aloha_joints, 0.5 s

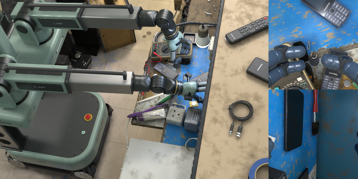R joints -7 87 234 9 -19 -10, 921 -51 86, 91 16 -37, 37 7 93, 126, tips 0 -71 147, 12 74 147, -12 74 147. L joints -4 100 235 0 -85 74, 759 115 94, 27 -2 -96, -34 -94 -8, 21, tips 0 20 130, 12 -18 131, -12 -18 131. Torso joints 464. Camera 995 -985 1614, -23 50 -84, 97 23 -13
[-0.079, 1.748, 0.235, -0.005, -1.475, 1.293, 0.17, 0.000, 0.020, 0.130, 0.012, -0.018, 0.131, -0.012, -0.018, 0.131, -0.122, 1.514, 0.234, 0.154, -0.328, -0.168, 1.00, 0.000, -0.071, 0.147, 0.012, 0.074, 0.147, -0.012, 0.074, 0.147, 0.464]

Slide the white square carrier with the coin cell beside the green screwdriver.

[-0.078, 1.749, 0.236, -0.005, -1.475, 1.293, 0.17, 0.000, 0.019, 0.129, 0.012, -0.019, 0.131, -0.012, -0.019, 0.131, -0.115, 1.512, 0.224, 0.387, -0.353, -0.418, 1.00, 0.000, -0.082, 0.142, 0.012, 0.074, 0.147, -0.012, 0.074, 0.147, 0.464]
